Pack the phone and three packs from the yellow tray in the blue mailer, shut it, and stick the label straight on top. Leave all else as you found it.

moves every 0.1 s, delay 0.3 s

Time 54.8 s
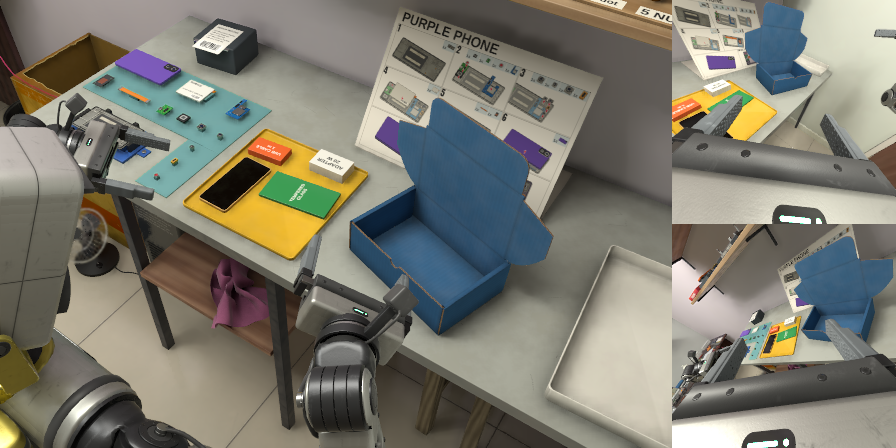C547 R506660381512522597590540480110e509717311 L427689455596526495495500400110e347741464

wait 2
L500501500501499502500
L499503500501498505500e494490505
L498506500502497508500e488483508
L497509502502495511500e484477510
L494511505503493513500e480471510
L489512510503490515500e476465509
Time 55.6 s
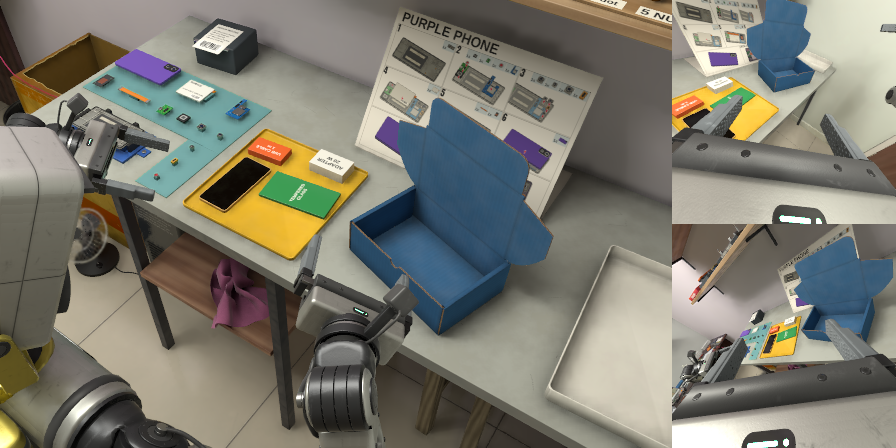C547 R506660381512522597590540480110e509717311 L427690455594533498497501400110e345737466

L483514516502486517500e471460507
L476515522501481517500e467459503
L467514528501477516500e464461497
L459512532500474515500e460462491
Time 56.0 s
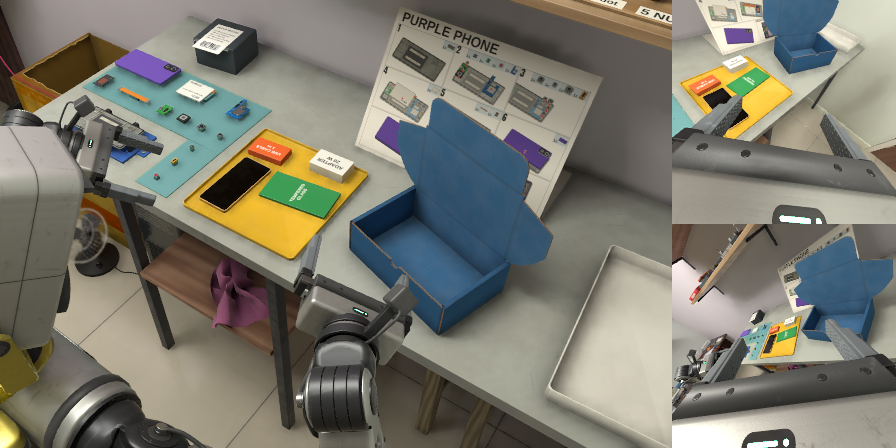C547 R506660381512522597590540480110e509717311 L422696459584553513512506401110e334723470

L451510533498471513500e458464485
L444509532497469510500e457470479
Re501501502 L440508530496468507500e459477474
L437507525495467504500e461484471
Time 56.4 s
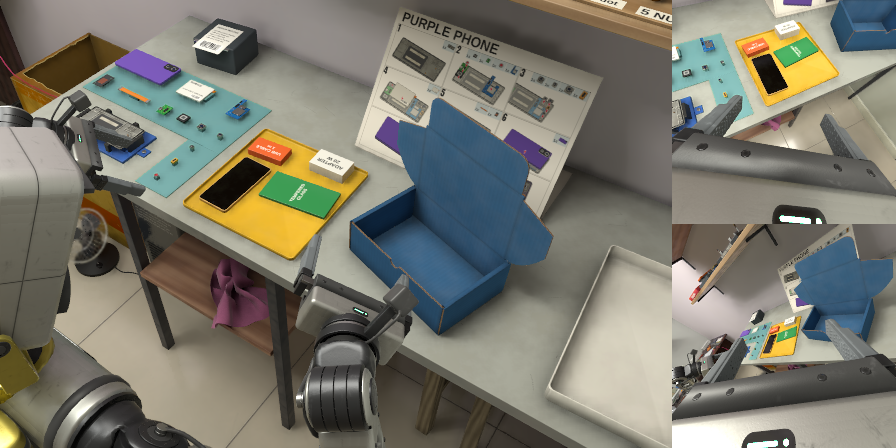C547 R506660381512522597590540480110e509717311 L406701473560569541546512412110e317706467

L437507520494468501500e466492469
L441508513494471499500e469497470
Re499500497 L447510508494473498500
L454511504494477497500
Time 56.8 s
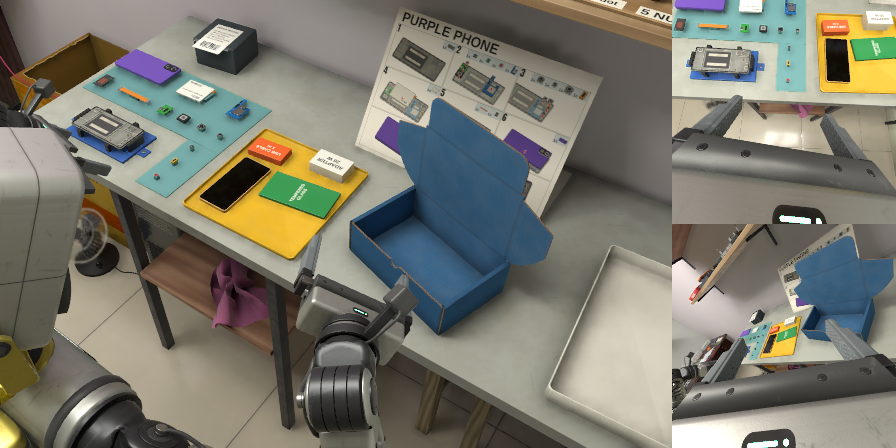C547 R506660381512522597590540480110e510717312 L379704484531576557581511443110e300699455

L462510501494481497500e483506479
Re499499497 L471508499495485497500e490509486
L481506499497490498500
L490503499499495499500
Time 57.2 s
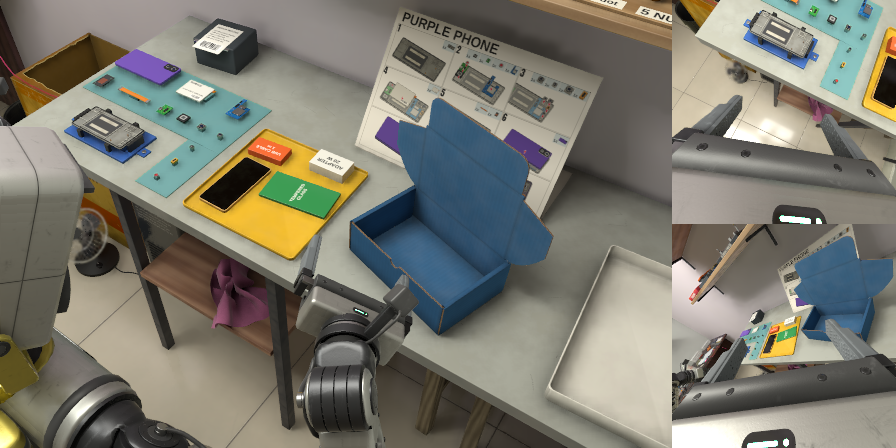C547 R506660381512522597590540480110e509717310 L359709487514580558596503474110e290701443

L497502499499498500500
L500500500
hold
hold
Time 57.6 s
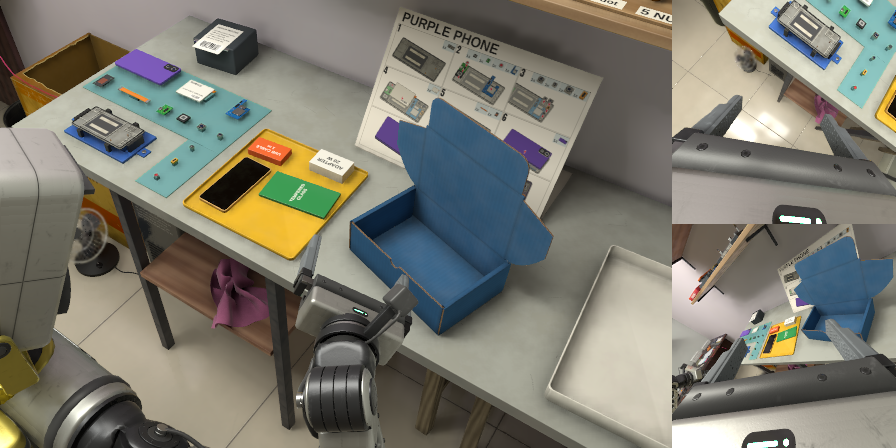C547 R506660381512522597590540480110e509717310 L353711486510582557599500483110e288703440

hold
R500500501
R501500504500499500500e501501504
R503501508500497500500e502501508
R504502512499495500500e503501510
R505503517499494500500e503501511
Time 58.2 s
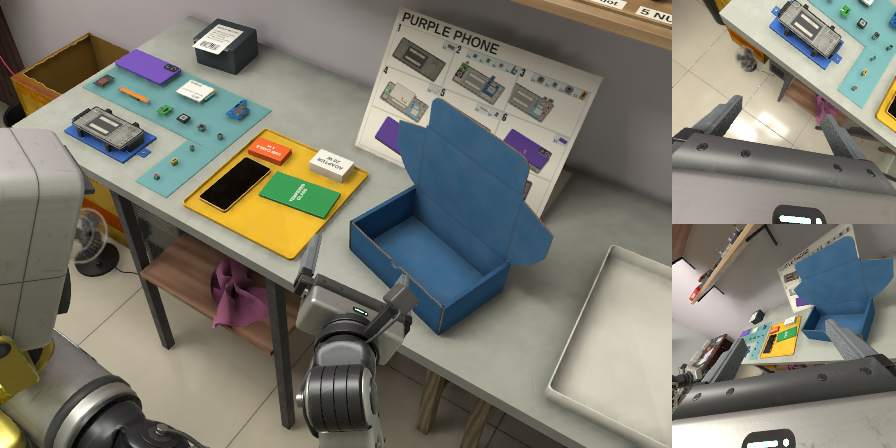C547 R506660382511522597590540481110e509717311 L353710486510582557599500483110e288702440

R505503521499493501500e503500512
R505504525499493501500e504500515
R505505529499492500500e504499516
R505506534498491499500e504497518
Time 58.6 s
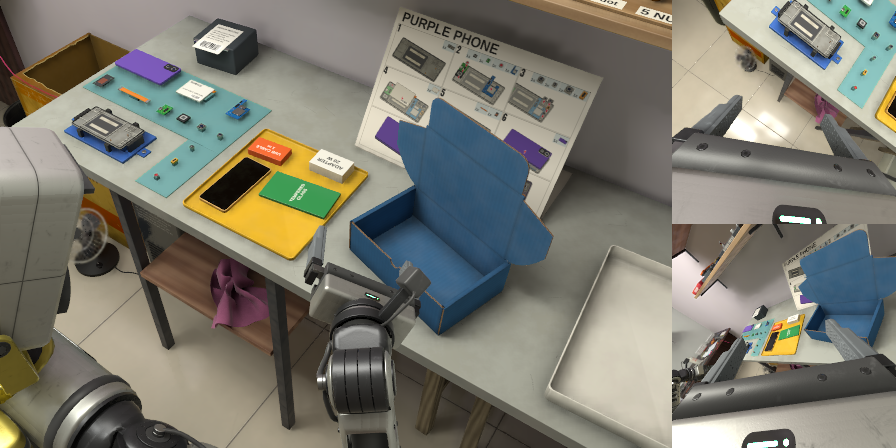C547 R508661389503523597591540488110e511717315 L353710486510582557599500483110e288702440

R504508537498490498500e504496520
R502510541498490497500e504496523 L500501500
R500512544497491497500e503495523
R498513545497491496500e503490522
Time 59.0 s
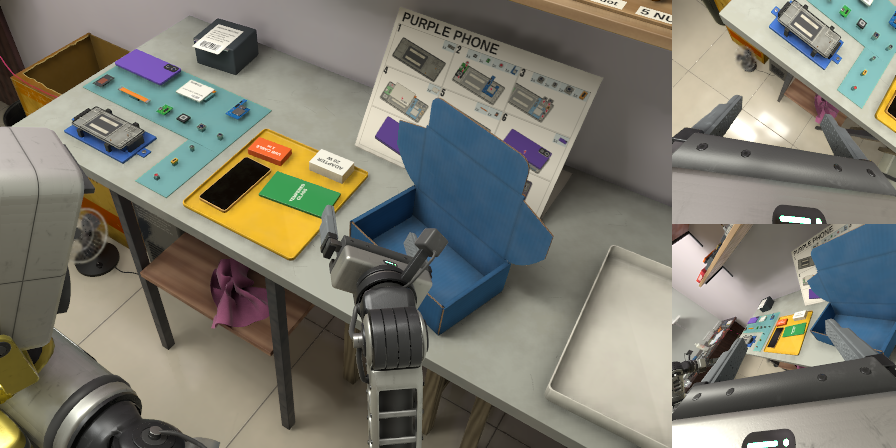C547 R511664403490526596592539499110e513716323 L353710486510582557599500483110e288702440

R497515545497492495500e502490521
R496517546496492494500e501490523
R495518545496493493500e500487522
R496520542496494492500e500486520 Le500501501
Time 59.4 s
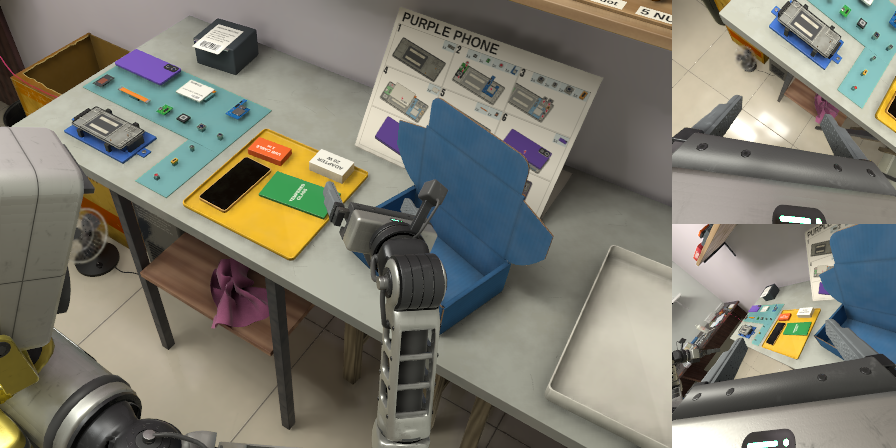C547 R510669422478532592594534510110e514712333 L353711486509582556599500483110e288702440

R497520539496495491500e499486520
R498520536496496490500e499484518
R498519532496497490500e498483516 Le501500501
R500519527496498490500e497486515
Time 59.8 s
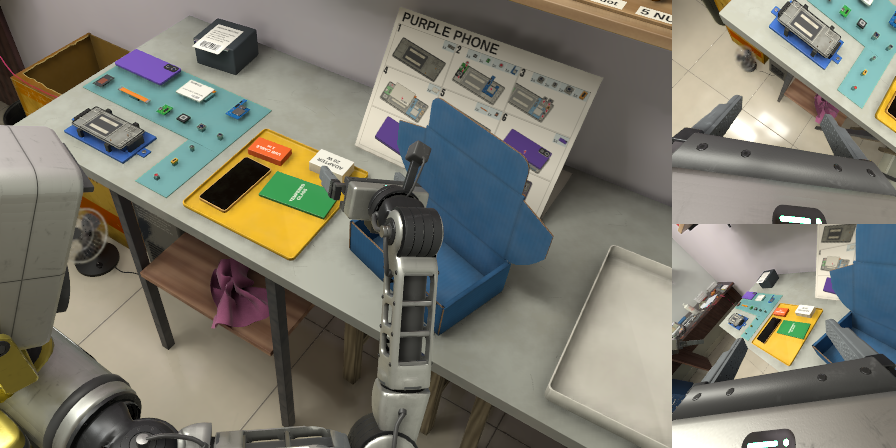C547 R509678441474541587596524518110e514706343 L353711486510582557599500483110e288702440

R502516523496498490500e497485511
R503514519497498491500e497487510
R504511515497499492500e497489508
R504511512497500494500e497493507
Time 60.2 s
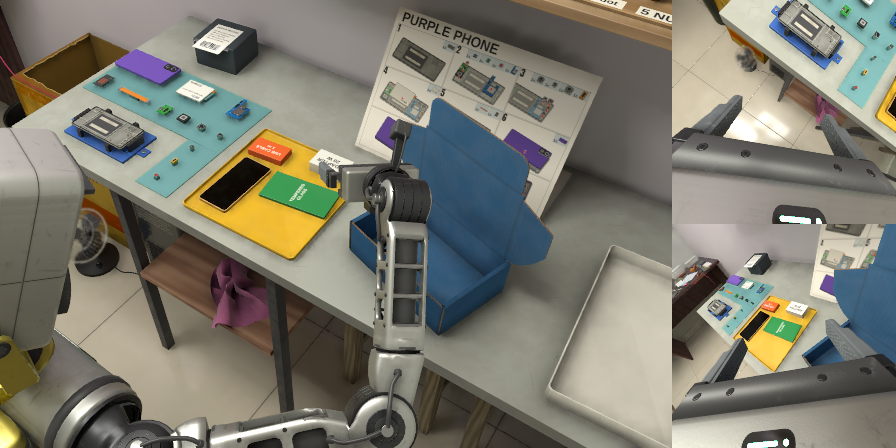C547 R509686454477550583597510521110e513700350 L353711486510582556599500483110e288703440

R503506508499500495500e499492504
R502504505499500497500 Le500499499
hold
hold
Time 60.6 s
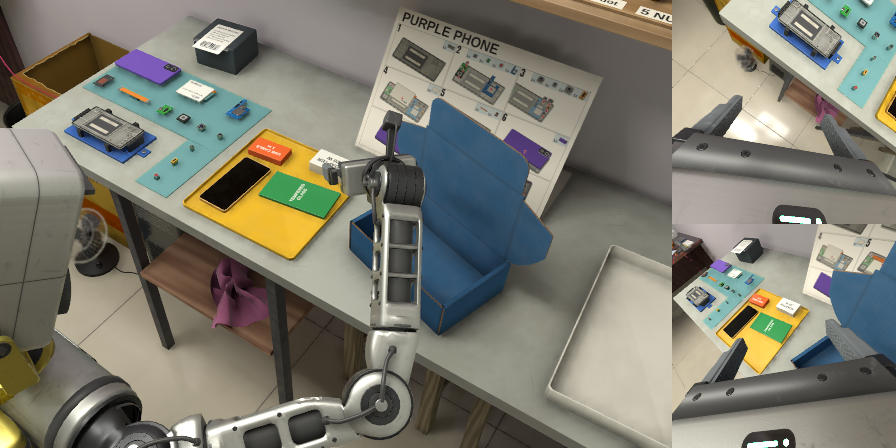C547 R510690459481555581598501522110e512696353 L353711486510582556599500483110e288702440

R500499500
hold
hold
B500500497
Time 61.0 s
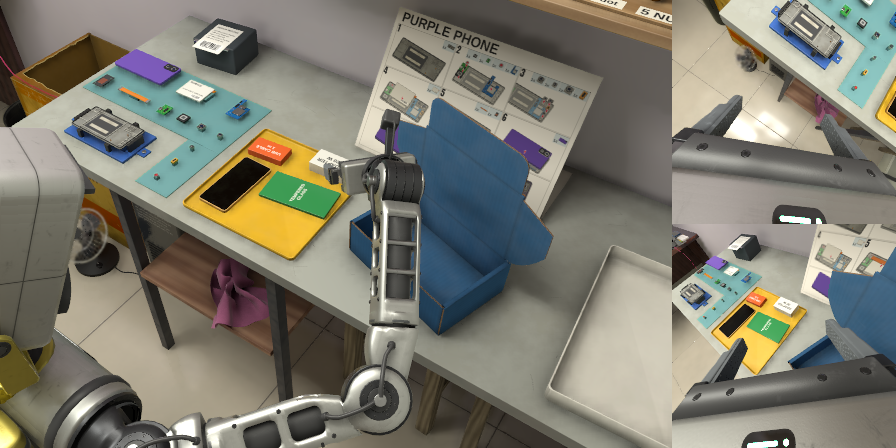C547 R511690460482556581598500522110e512696353 L353711486510582557599500483110e288703440

B500500488
B500500475
R501500499 L501500500 B500500462
B500500451
R501500499 L501500500 B500500441
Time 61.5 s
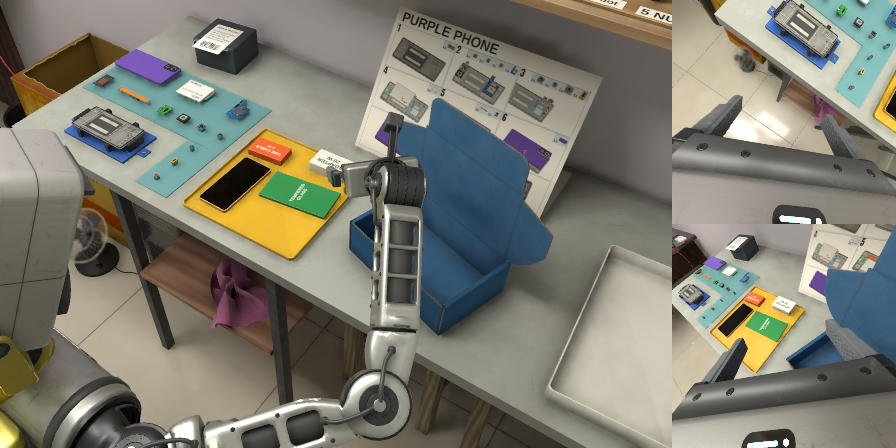C547 R514690455485556581598500518110e512696349 L358711487512582556598500480110e291703444

R501500499 B500500433
L501500500 B500500428
R500500499 B500500425
B500500424
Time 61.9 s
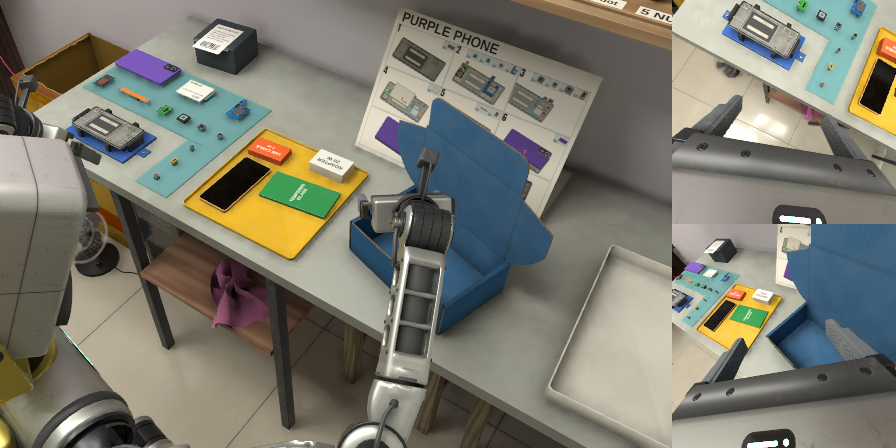C547 R529690432499556583600500501110e508696328 L381711491521582553593500463110e307702459

B500500426
R500500500 B500500430
B500500436
B500500445
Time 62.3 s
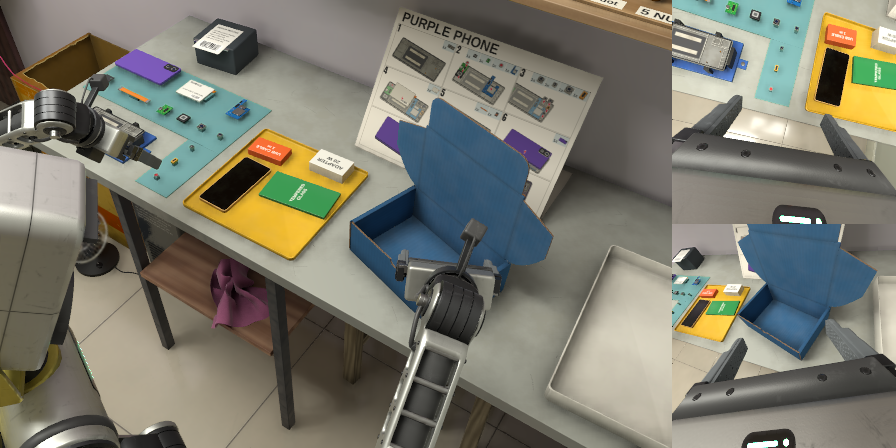C547 R543690398517556581598501479110e499696301 L411711489532582547582500443110e333702475

R500500501 B500500456
B500500467
L499500501 B500500479
R500500501 B501500492
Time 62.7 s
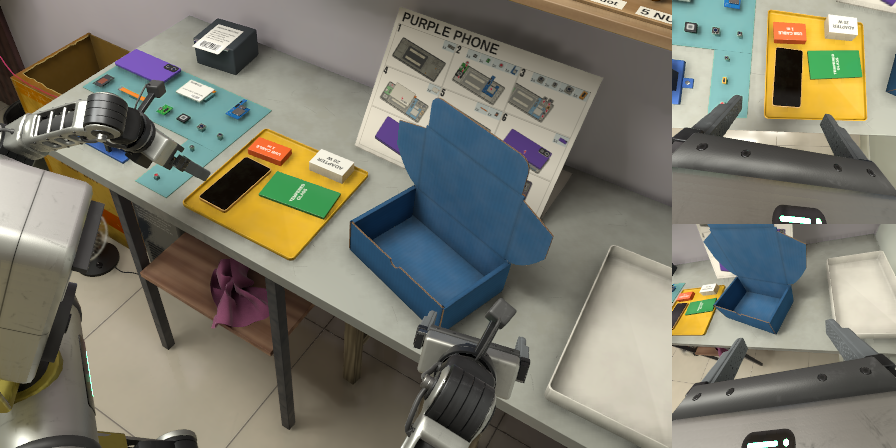C547 R547690371531556577593501462110e488696283 L433711483540582541572500430110e353702483

R500500502 L499500501 B510500500
B524500502
B539500501
B550500500
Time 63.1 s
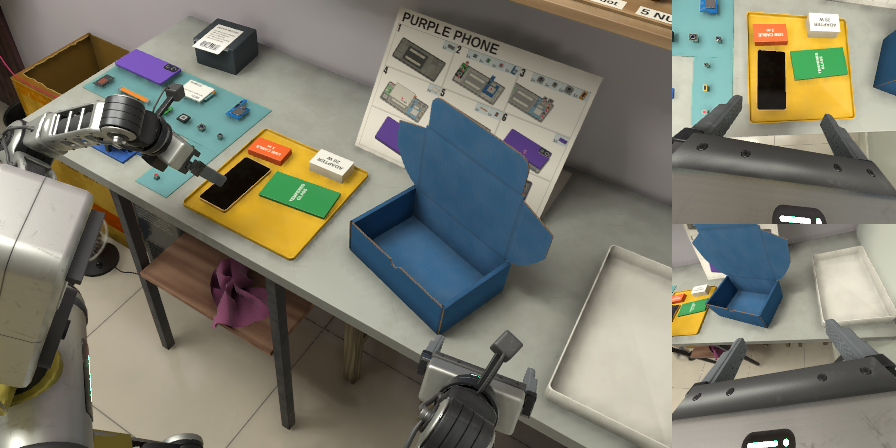C547 R548690366534556576591500459110e486696280 L438710482542582540569500428110e359703484

B556500500
L500500500 B555500500
B548500500
B537500500
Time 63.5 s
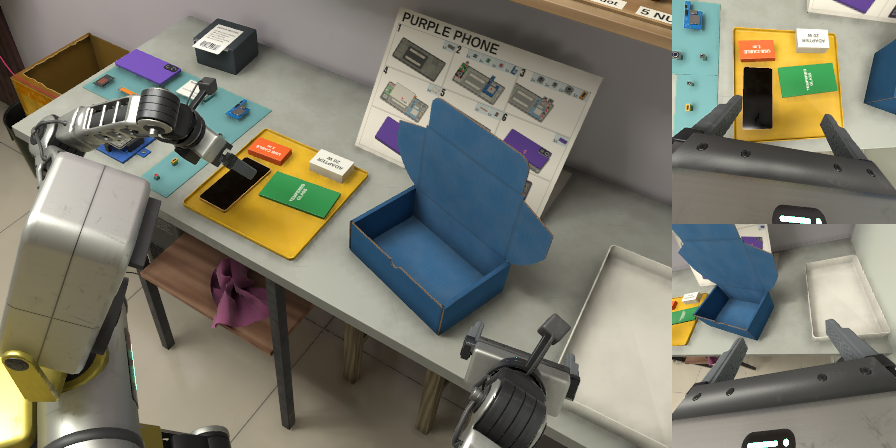C547 R568690372534556576591500459110e505696286 L457711488542582540569500428110e377703490

R498499500500500499500 B522500500
B507500504
B499500516
B498500534
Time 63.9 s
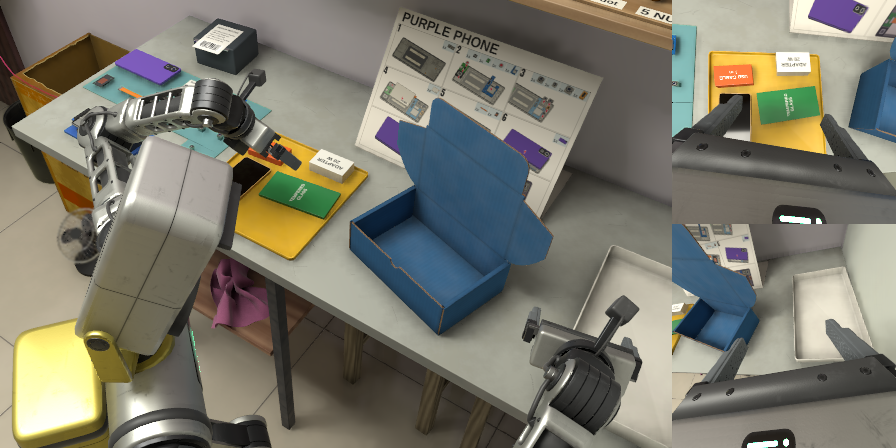C547 R584691378534556576591500459110e521696291 L474711493541582540569500428110e393703495

R501500502 B499500549
L499501501 B500500556
B500500552
L500500500 B501500540
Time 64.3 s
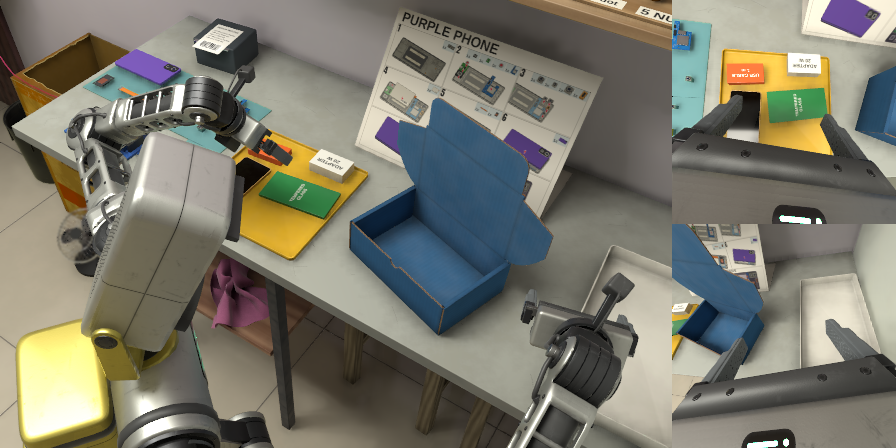C547 R582690392527556579595500468110e528696300 L462711496538582543575500434110e382703491

B501500521
R500500499
R500500498 L502500499
hold
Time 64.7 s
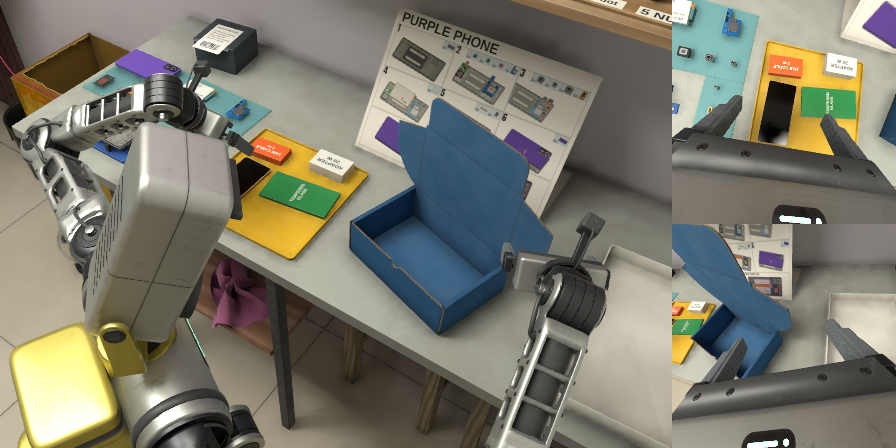C547 R578690411517556581598500479110e535696314 L446711500532582547583500444110e367703485

L500500500
hold
hold
hold
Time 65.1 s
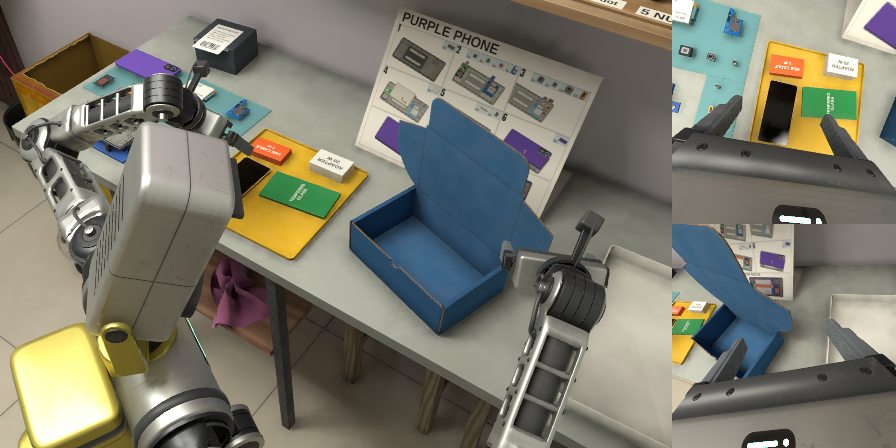C547 R578690410518556581598500479110e535696313 L446711500532582547583500444110e368703486

R500501500 L500501500
R500507500e500507500 L500507500e500507500
R500515500e500515500 L500515500e500515500
R500522500e500521500 L500522500e499520500
R500524500e500523499 L500524500e499522499
R500523500e500522500 L500523500e500522500
R500517500e500520501 L500518500e502521502
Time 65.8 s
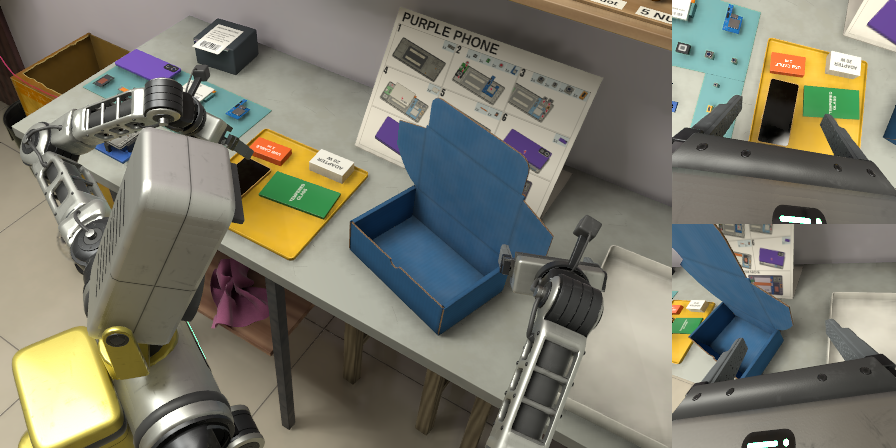C547 R578695410517556581598500479110e535701313 L446715500532582547583500444110e367708485

R500508500 L500509500e503513502
R500502500 L500502500
hold
hold
